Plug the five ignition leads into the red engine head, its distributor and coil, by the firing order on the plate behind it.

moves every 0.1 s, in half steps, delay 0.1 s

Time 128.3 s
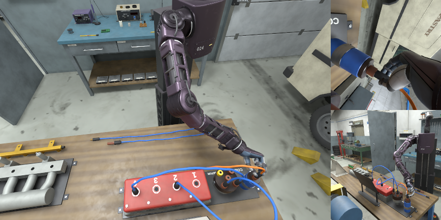C551 R595662296518536408597506522011t512529604i519552605m505552604r492536547l481535543e515599338

Rt508545467i497475488m499478487
Rt505540474i497479490m499481490r500501500
Rt506542471i497477489m499480489
Rt507545466i497474487m499477486
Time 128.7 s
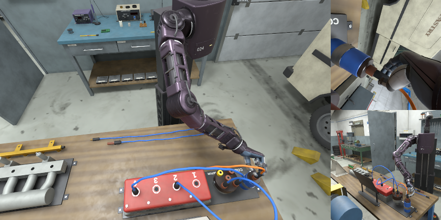C551 R595662296518537409597507522011t513529604i519552605m505551604r492536547l481535543e515599338

Rt508546463i496473486m499476485
Rt503528487i498486495m500487494
Rt500499500i501500500m499500500
Rt500498500i500502500m499502500
R502498504t499496500i500504500m499504500
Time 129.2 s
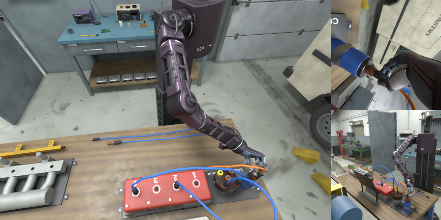C551 R595662296518537409597507522014t514526604i520553605m505552605r492537547l481535542e515598338

Rt499490499i500509500m499509500r500500501l500500501
Rm500508500r500498505l501497503
Rt499494500i500503500m500504501r500499503l500499503
Rt500499501r500498505l501499505
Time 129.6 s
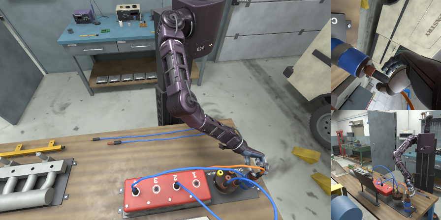C551 R596661296518536409597507522031t513518604i520562605m504561605r492535550l482534544e515598338

Rr500500503
Rt500502500m501499500l501499503
Rr500500502l500499502
Rl500500501
Rl500500501
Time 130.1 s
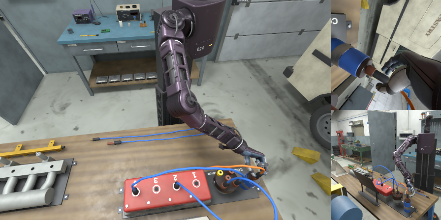C551 R596662297518536409597507522029t513519604i520560605m505560605r492534554l482533549e515599338

R501498506r500500501
R493498527
R480496553r500499501
R459494575501500502500e457494493
R440494582502502504500e447492493
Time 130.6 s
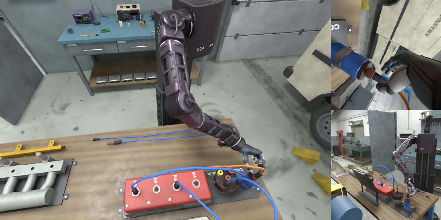C551 R594661301518537409597507522029t513519604i520560605m506560605r492534555l482533550e512599338

R423498578504504505500e439494497
R416504571505506506500e437498502
R411510566504508509500e437500506
R411514566505508511500e443504510
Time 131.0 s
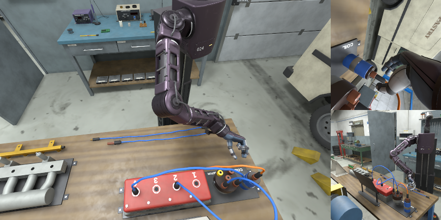C551 R582661315515539409597509520029t513519604i520560605m506560605r492534555l482533550e501597337

R414518567506508513500e448508512
R417524570507510515500e446520522
R420530571507510515500e439534536
R425532567505510515500e441538544
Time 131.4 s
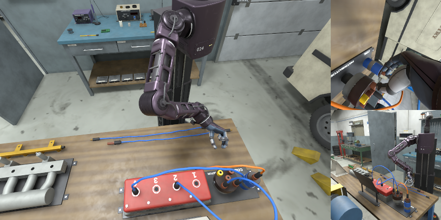C551 R561665330506544410597517515029t513519604i520560605m506560605r492534555l482533550e489599340

R432536554504508514500e447536543
R445538538503508512500e461528535
R459538512e477514521
R476532491
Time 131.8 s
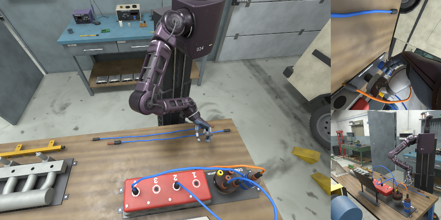C551 R547672341496547412596526510029t513519604i520560605m506560605r492534555l482533550e479606348

R490520487
hold
hold
hold
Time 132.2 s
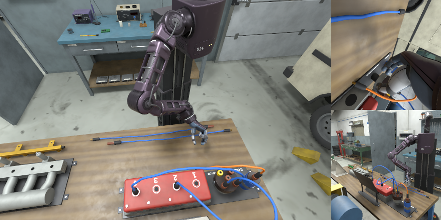C551 R543677339495547412596527509029t513519604i520560605m506560605r492534555l482533550e478607349

R502508479503500503500
R500520456504500505500
R499528439507500506500
R498532433510500507500
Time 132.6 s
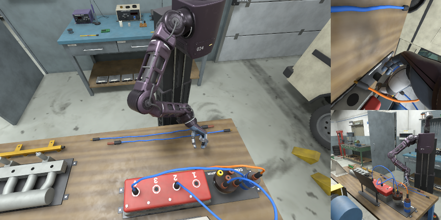C551 R543679334494549413595529510029t513519604i520560605m506560605r492534555l482533550e478606348

R498534431509500505500
R497536434506500504500
R497536440503500503500
R497532444t500504500i500495500m500495500e521504493
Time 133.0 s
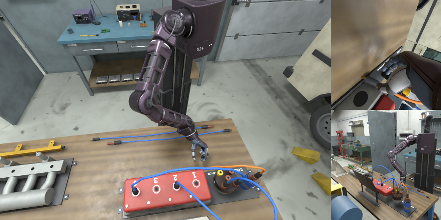C551 R542687320492553416594532511029t513519604i520560605m506560605r492534555l482533550e480604346

R497526455
R499520468t500504500i500495500m500494500
R500512485t500504500i500495500m500494500
Ri500495500m500494500
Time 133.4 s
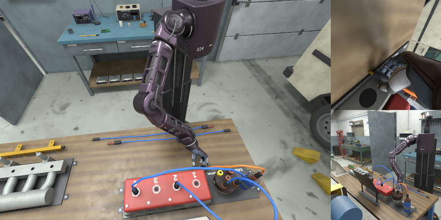C551 R541692311492553416594532511019t513523604i520555605m506554606r492534555l482533550e484606346

Rt499503500i500495500m500494500
Rt500499500i500498500m500498499
Rt500507498i499497498m499496497r500500499
Rt502514496i499494498m499493496r500500498l500500498
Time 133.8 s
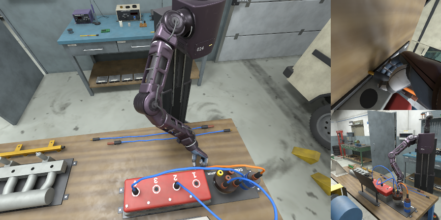C551 R541692311492553416594532511015t513523605i520551606m506551606r492534555l482533550e484606346

Rt502519494i499492497m499490496r500500497l501500498
Ri499491497
Ri498489496m500489495r500500498l501501498
Rr500500498
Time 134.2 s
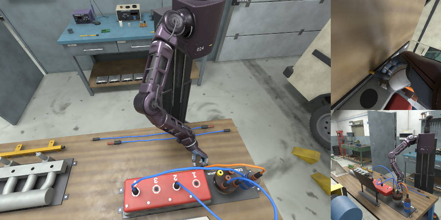C551 R541692311492554416594532511010t513528603i520551605m505551605r492533553l483533548e484606346

R500484500r500500498l500500498
R501458502r500500498l500500498
R505428506498502495500
R512406512497504488500i499491497m498491496r500500498l500500498
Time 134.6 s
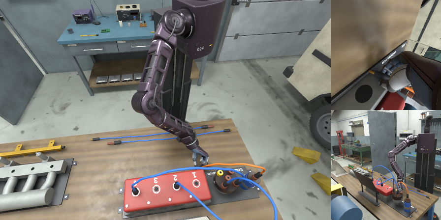C551 R542687311492553416594532511008t513529603i519550605m506549605r492533550l482533545e482604345

R522392519497506484500e466454489
R533392525495506480500e474462492
R546398525493502475500m500493497r499501499l500501499e484474494
R559406520491498469500
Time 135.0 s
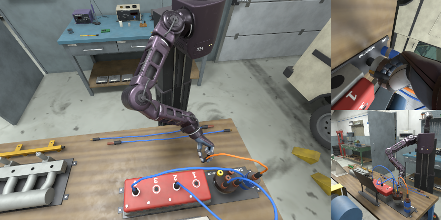C551 R546666315495552415598520507008t513528604i520550605m505548604r492533549l482533544e476595343

R566428497491488471500
R568454461494478476500
R557480433495476485500t501515494r500501499l500501499
R543498419499480492500
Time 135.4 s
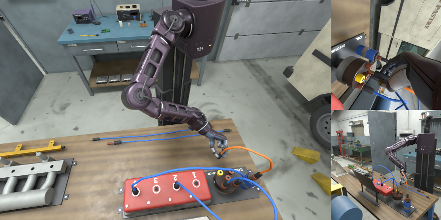C551 R558654313510548413599504514008t513528604i520549605m505548604r491534548l482534543e476593341

R527508424499488498500e526498489
R519508439e526500490
R511506462e519502494
R506502484
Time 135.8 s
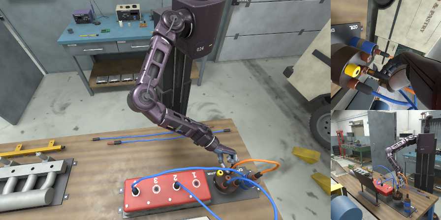C551 R565655298520547414597501523008t513528603i520550605m505548604r492535547l482535543e481593339

hold
R501498502t500511497i499495498m499497499r500501499
hold
Ri499494498r500501500
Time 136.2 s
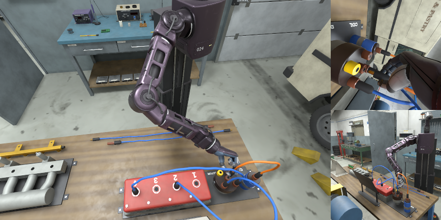C551 R565655295520547414597501523011t513526604i520550605m505549605r492536547l482535542e482593339

R504506498502500499500
R505514496504500498500
R505518496504500498500
R502516499
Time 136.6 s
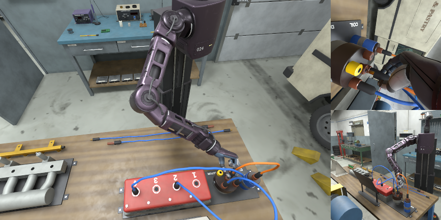C551 R566657294521548415597499523011t513526604i520551605m505549605r492536547l482535542e483594339

R501514502
R501510502
R502508504
Rt502515495i499492497m500495498
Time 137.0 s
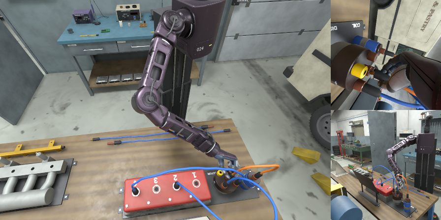C551 R566659294521548415597499523012t512526604i520551605m505549605r492536547l482535542e484596340

Rt503517494i499491497m500494498
Rt503518493m500493497
hold
R501504502500500500500t505530485i497484493m500487493l500500501
